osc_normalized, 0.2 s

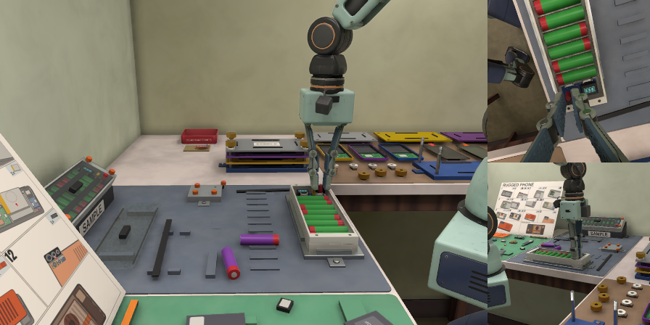R 353 39 877, 0 0 -100, 75 66 0, 13. Base. Camera -9 705 1146, 62 -72 -30, -76 -65 0

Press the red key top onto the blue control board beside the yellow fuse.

[0.001, 0.001, 0.004, 0.000, 0.000, 0.000, 0.67, 0.000, 0.000, 0.000]
